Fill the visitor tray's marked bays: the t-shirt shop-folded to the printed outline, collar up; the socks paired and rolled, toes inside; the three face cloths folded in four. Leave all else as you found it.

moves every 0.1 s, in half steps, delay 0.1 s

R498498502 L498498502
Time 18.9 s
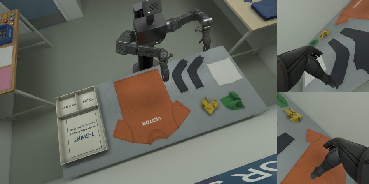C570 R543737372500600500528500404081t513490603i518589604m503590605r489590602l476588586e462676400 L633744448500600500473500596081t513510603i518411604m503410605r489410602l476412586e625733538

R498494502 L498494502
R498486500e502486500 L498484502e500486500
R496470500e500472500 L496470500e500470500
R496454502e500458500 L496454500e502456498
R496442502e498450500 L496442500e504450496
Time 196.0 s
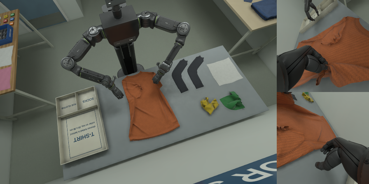C570 R443765341500600500574500433035t513515605i517563605m503563605r489563602l477565591e359692378 L524768374509599508575488565000t511468605i518458606m503458606r489461602l477460592e574685439

L446492485503486494500
L446494487506486495500
L446498487506486495500
L448504485506486495500
L448510485506486495500e461502450
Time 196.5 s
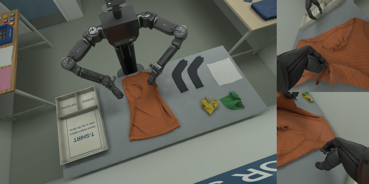C570 R443765341500600500574500433035t513515605i517563605m503563605r489563602l477565591e359692378 L512767371512598513567482572000t511468605i518458606m503458606r489461602l477460592e568682429

L448514487506484495500e457504448
L448516487506484495500
L450520487506484495500
L452522487504486496500
L452524487504486496500
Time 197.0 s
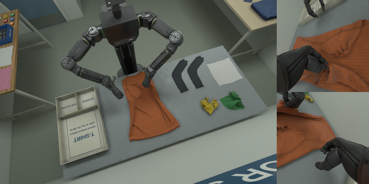C570 R443765341500600500574500433035t513515605i517563605m503563605r489563602l477565591e360691378 L501771367514597520558476578000t511468605i518458605m503458606r489461602l477460592e559683418

L455524488504486496500
L457526488506486495500
L459528490506486497500
L459530490506486497500
L461532490504488498500e453524470
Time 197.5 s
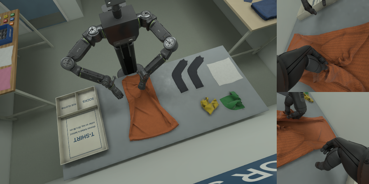C570 R443765341500600500574500433035t513515605i517563605m503563605r489563602l477565591e359691378 L491777364515596526548471582000t511468605i518458605m503458606r489461602l477460592e550688410

L463536492504488498500
L467536491504490498500
L471532493504490498500
L475528494502492498500
L482522498502494498500e477528494
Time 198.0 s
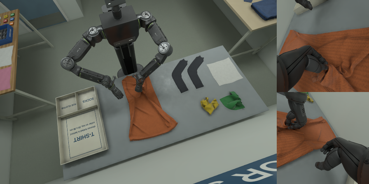C570 R443765341500600500574500433035t513515605i517563605m503563605r489563602l477565591e359692378 L483785362514594530541467585000t511468605i518458605m503458606r489461602l477460592e540694405

L490514499500496500500e490520499
Le496514500
hold
hold
hold
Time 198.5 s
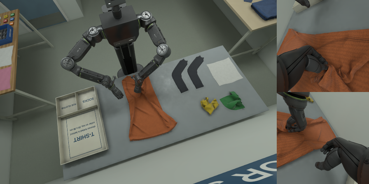C570 R443765341500600500574500433035t513515605i517563605m503563605r489563602l477565591e359692378 L482787361514594531539466586000t511468605i518458605m503458606r489461602l477460592e537698404

hold
hold
L502498502
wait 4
Lt508462475i497522488m501511493r500498500l499498500
Lt504481491i499503498m500497498r500493500l497489501
Lt502509499i500484500m500482500r499478501l498479501
Lt501520500i500479500m499480500r500477501l500478500
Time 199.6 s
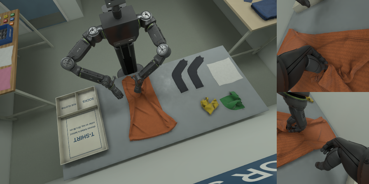C570 R443765341500600500574500433035t513515605i517563605m503563605r489563602l477565591e359692378 L482787361514594531539466586000t511466604i518455606m504454605r489457602l475454593e538698404

Lt501526501i499480499m500483499r500484500
Lt500518501i499486499m500490499r501491499l501492499
Lt500506500i500495499r500495499l501495499
Li500499500
hold
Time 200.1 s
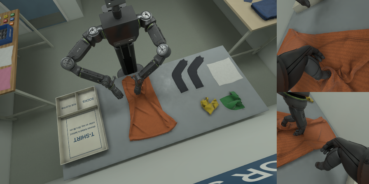C570 R443765341500600500574500433035t513515605i517563605m503563605r489563602l477565591e359692378 L482787361514594531539466586042t512488604i518434605m503434605r489435602l476434592e538698404

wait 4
L503498506496502502500
L501496508490504505500
L501494512483506508500
L501494512477506512500
L501494514473508515500
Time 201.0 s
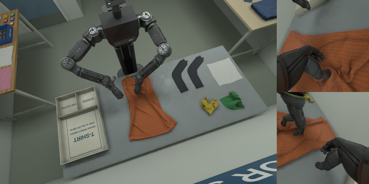C570 R443765341500600500574500433035t513515605i517563605m503563605r489563602l477565591e359692378 L482787361512596526541471587041t513487604i518434605m503434605r489434602l476433592e540698405

L501494514472510517500
L501494512470512517500
L501496510468512517500
L499496508470512517500
L492498505472512517500
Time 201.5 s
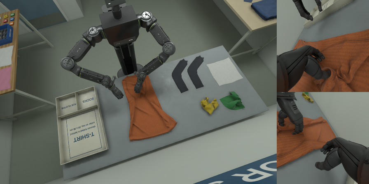C570 R443765341500600500574500433035t513515605i517563605m503563605r489563602l477565591e359692378 L481786363502600504550496587041t513487604i518434605m503434605r489434602l476433592e550703413

L465500493477512514500
L436502480481512512500
L421500474485512512500e452536479
L427496475487510509500e456526480
L458474484494502505500e476496480
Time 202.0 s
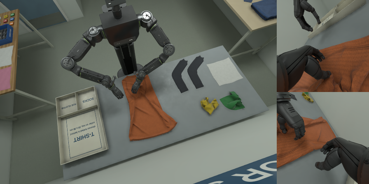C570 R443765341500600500574500433035t513515605i517563605m503563605r489563602l477565591e359692378 L472786360491599487557516581041t513487604i518434605m503434605r489434602l476433592e549713416

L490450497502492498500e498468484
L517434504506486495500e515450488
L529434507508482495500
L535450509508480495500
L541464508508480497500
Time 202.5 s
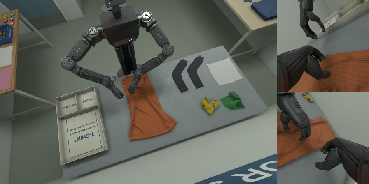C570 R443765341500600500574500433035t513515605i517563605m503563605r489563602l477565591e359692378 L468778358491599486554516583041t513487604i518434605m503434605r489434602l476433592e548707413

L545474510506480497500
L549478511504480500500
L554480513504480500500
L558482514506480499500e533484525
L564484514506478497500e535480527
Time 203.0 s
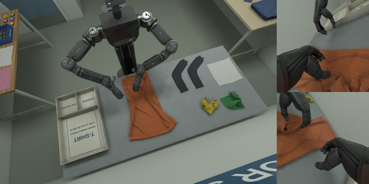C570 R443765341500600500574500433035t513515605i517563605m503563605r489563602l477565591e359692378 L479770360495599490540511591041t513487604i518434605m503434605r489434602l476433592e555703417

L568484515506478497500e535478529
L572486515504478498500e538480534
L576488517504480498500
L580488518504480500500
L586490520506480499500
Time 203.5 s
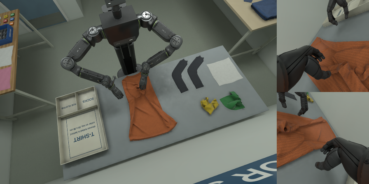C570 R443765341500600500574500433035t513515605i517563605m503563605r489563602l477565591e359692378 L492767363497600493526508596041t513487604i518434605m503434605r489434602l476433592e563699425

L591490521506480499500
L596492521506480497500e538480555
L599494522504480498500e538476559
L603494522504480498500
L601496522504480498500
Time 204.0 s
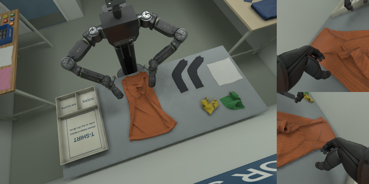C570 R443765341500600500574500433035t513515605i517563605m503563605r489563602l477565591e359692378 L512765367499600497511504599041t513487604i518434605m503434605r489434602l476433592e572695437

L596496521504482498500
L582498518504484500500
L564498514504488500500
L539498508
L517498504
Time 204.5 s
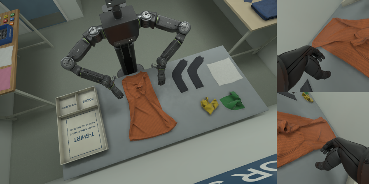C570 R443765341500600500574500433035t513515605i517563605m503563605r489563602l477565591e359692378 L534765371499600499496501600041t513487604i518434605m503434605r489434602l476433592e578692450

hold
hold
hold
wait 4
L484500502500506500500t500502500i500498500m500498500r500497500l500497500
L468500501500512500500
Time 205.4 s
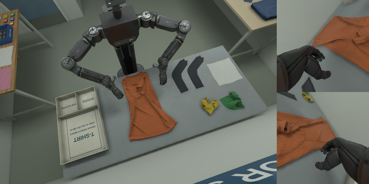C570 R443765341500600500574500433035t513515605i517563605m503563605r489563602l477565591e359692378 L536765372500600500495500600041t513487604i518434605m503434605r489434602l476433592e578692451

L450500501500520498500e491500473
L438500502500524498500e491496469
L430502501500530500500e486496461
L424502501500534500500
L424504501500536500500
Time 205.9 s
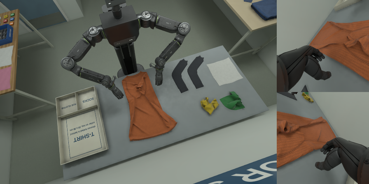C570 R443765341500600500574500433035t513515605i517563605m503563605r489563602l477565591e359692378 L526765371501600500510500600044t512489604i518432605m503432605r489431602l476430592e576692446

L426504501500538500500
L432506501500538500500
L436508500500538502500
L440510500498536502500
L444510499498536500500e476488456
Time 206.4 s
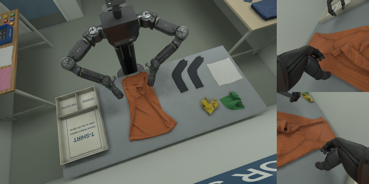C570 R443765341500600500574500433035t513515605i517563605m503563605r489563602l477565591e359692378 L511766371501600500535500594044t512489604i518432605m503432605r489431602l476430592e572692437

L447510497500536500500e473484454
L453510497500538500500
L455514496500538500500
L457518496500538500500
L462524498500536500500
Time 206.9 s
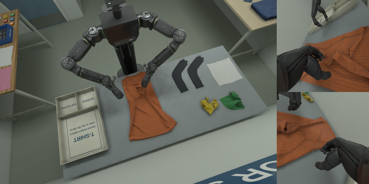C570 R443765341500600500574500433035t513515605i517563605m503563605r489563602l477565591e359692378 L498769370501600500562500579045t512489604i518432605m503432605r489431602l476430592e566690427

L466528497500536500500e459484452
L472534497500536500500e459490456
L480540498500534500500e462498462
L488544499500522500500e474522476
L494550501e487546493
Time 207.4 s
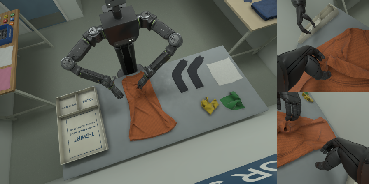C570 R443765341500600500574500433035t513515605i517563605m503563605r489563602l477565591e359692378 L491776369501600500581499558045t512489604i518432605m503432605r489431602l476430592e558688417

L498548502e496556504
L500542504e499548506
L500526504
L500512504498500500500
hold
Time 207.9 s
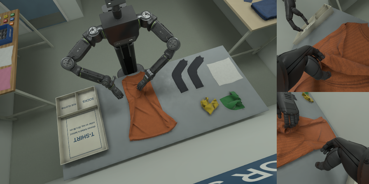C570 R443765341500600500574500433035t513515605i517563605m503563605r489563602l477565591e359692378 L491785369501600500584499555045t512489604i518432605m503432605r489431602l476430592e557697417

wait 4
L500498504
hold
hold
Lt500494500i500505500m500504500r500505500l500505500
hold
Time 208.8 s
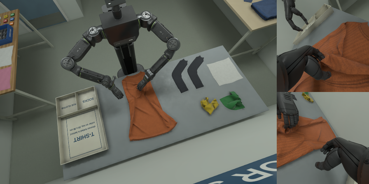C570 R443765341500600500574500433035t513515605i517563605m503563605r489563602l477565591e359692378 L491786369501600499584500555044t512489604i518432605m503432605r489431602l476430592e557697418

Li500505500m500504500r500505500l500505500
Lt500496500i500505500m500504500r500505500l501505500
Lt500497500i500505500m500504500r500505500l501505500
Lt500497500i500505500m500504500r500505500l500505500
Lt500497500i500505500m500504501r500505500l500505500
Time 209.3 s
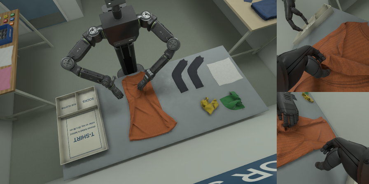C570 R443765341500600500574500433035t513515605i517563605m503563605r489563602l477565591e359692378 L491786369501600500584500555030t513482604i518440605m503439605r489440602l477438592e557697418

Lt500496500i500505500m500504501r500505500l500505500
Li500505500m500504500r500505500l500505500
Lt500496500i500505500m500505500r500505500l500505500
Lt500496500i500505500m500505500r500505500l500505500
Lt500496500i500505500m500505500r500505500l500505500
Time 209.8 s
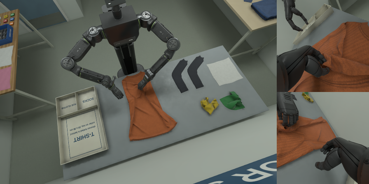C570 R443765341500600500574500433035t513515605i517563605m503563605r489563602l477565591e359692378 L491786369501600500584500555018t513477604i518448605m503445605r489447602l477446592e557697418

Lt500496500i500505500m500505500r500506500l500505500
Lt500496500i500506500m500505500r500506500l500505500
Lt500496500i500506500m500505500r500506500l500505500
Lt500496500i500506500m500506500r500506500l500505500
Lt500495500i500506499m500506500r500506500l500505500
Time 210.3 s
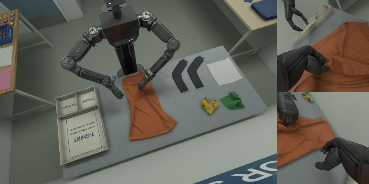C570 R443765341500600500574500433035t513515605i517563605m503563605r489563602l477565591e359692378 L491786369501600500584500555005t513472604i518455606m503452606r489456602l476453592e557697418

Lt500495500i500506498m500506500r500505500l500506500
Lt500494500m500506500
Lt500493499m500505499
Lt501489497i499506498m500503498
Lt503472487i498516493m501508495
Lt506460475i496524487m501512493
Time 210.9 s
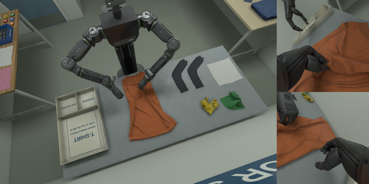C570 R443765341500600500574500433035t513515605i517563605m503563605r489563602l477565591e359692378 L491786369501600500584500555000t512470606i518457606m503459606r489461603l476460592e557697418

Lt507456470i496527485m502513492
hold
Lm501513492
hold
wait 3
L494492503
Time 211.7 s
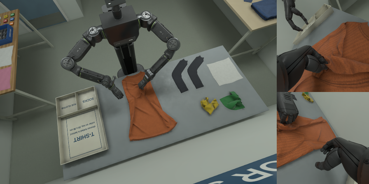C570 R443765341500600500574500433035t513515605i517563605m503563605r489563602l477565591e359692378 L491786369501600500584500555000t511467605i519458605m503460605r489461603l476460592e557697418

L488484503500498500500
L480476504500496500500
L476474504500494500500
L470476505500492500500
L464482506500492500500
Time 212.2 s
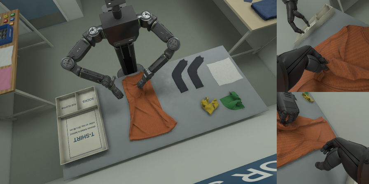C570 R443765341500600500574500433035t513515605i517563605m503563605r489563602l477565591e359692378 L488783369501600500583500556000t511467604i519458605m503460605r489461603l476460592e557697418

L459490508504492496500
L457498508505494493500
L453504511507494491500
L453508511507494489500
L453512511509492489500
